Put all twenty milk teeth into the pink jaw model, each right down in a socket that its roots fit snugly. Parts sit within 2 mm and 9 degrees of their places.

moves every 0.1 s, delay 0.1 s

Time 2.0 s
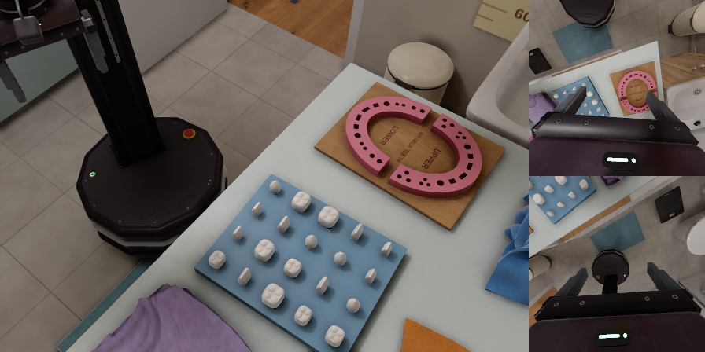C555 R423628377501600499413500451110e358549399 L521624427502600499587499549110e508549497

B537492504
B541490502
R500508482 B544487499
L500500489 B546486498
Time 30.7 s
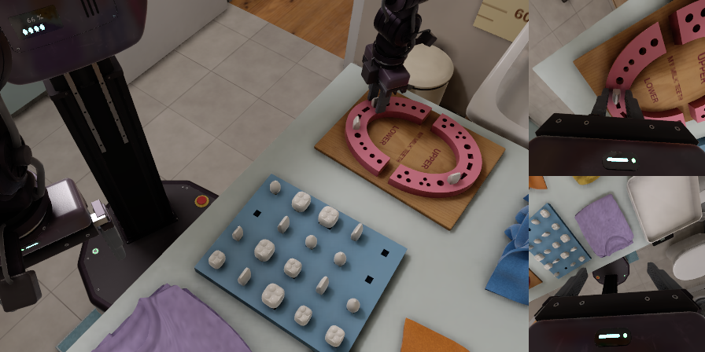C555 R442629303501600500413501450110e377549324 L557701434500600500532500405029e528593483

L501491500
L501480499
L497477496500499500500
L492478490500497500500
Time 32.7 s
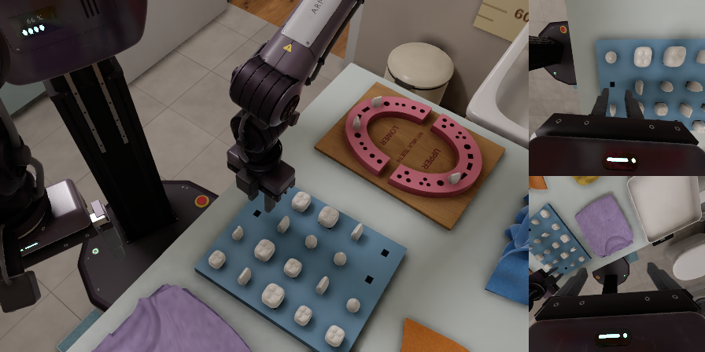C555 R442629303501600500413501450110e377549324 L493692364500600501578500437029e541599418

Re478499501 L479504475500494501500e482500461
L487503484500496501500e487500474
L495503492
L500503497
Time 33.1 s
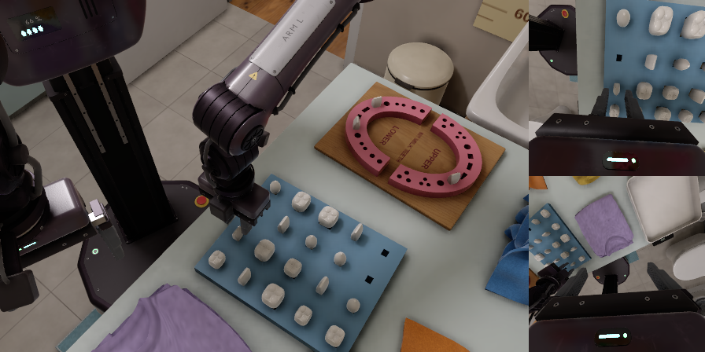C555 R442629303501600500413501450110e377549324 L484693354500600501583500444029e535599403

hold
hold
L501508499
L501514499
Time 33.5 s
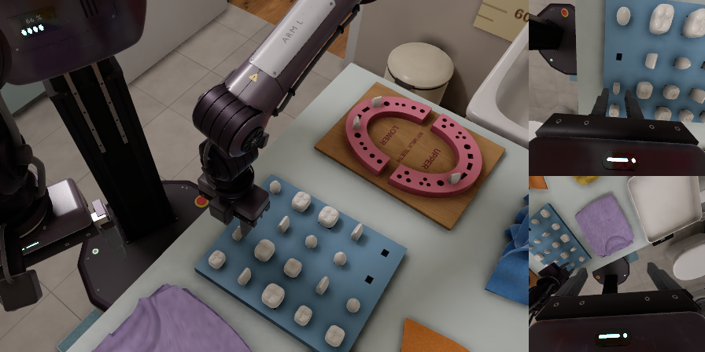C555 R442629303501600500413501450110e377549324 L484694354500600500583500444029e535599402

L501518499
L500518499
L501515499
L501511499
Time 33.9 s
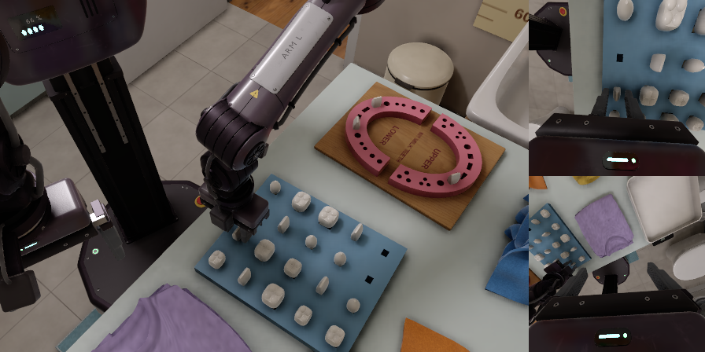C555 R442629303501600500413501450110e377549324 L484701354500600501583500444029e534603401

L501507499
hold
L502502499
hold
L501502499500500500471
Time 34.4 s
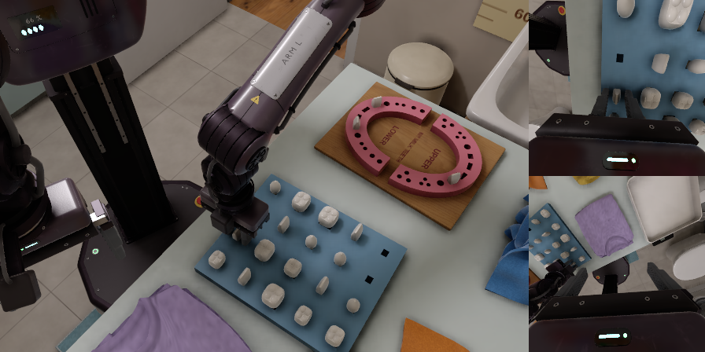C555 R442629303501600500413501450110e377549324 L484702354500600500583500444029e534604401

hold
hold
hold
hold
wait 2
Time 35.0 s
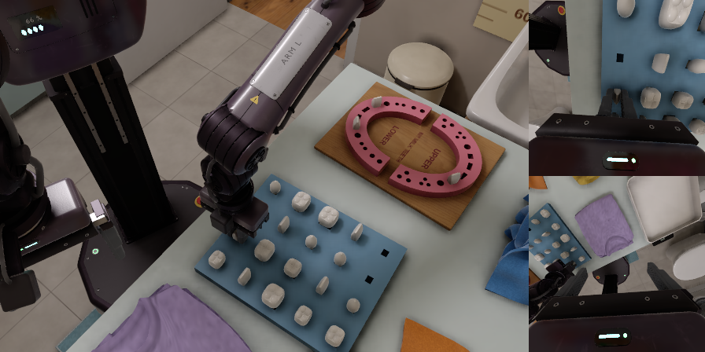C555 R442629303501600500413501450110e377549324 L483702354500600500583500444013e534604401

hold
L502501499
L502496499
L501490499
L501482499
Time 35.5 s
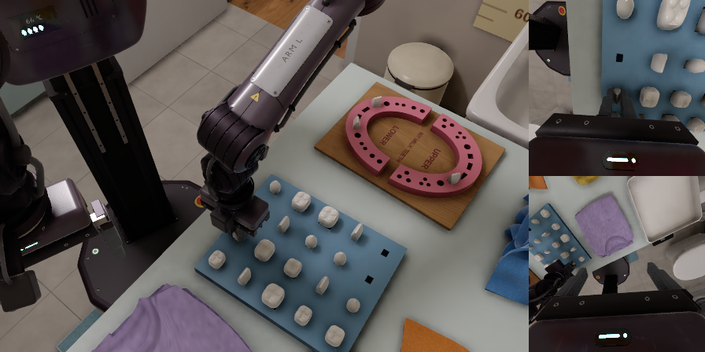C555 R442629303501600500413501450110e377549324 L484701354500600500583500444013e534604401

L502476500e499480495
Re476498501 L507475502500499500500e499471496
L514478504500498500500e501473502
L526483508501497501500e506481514
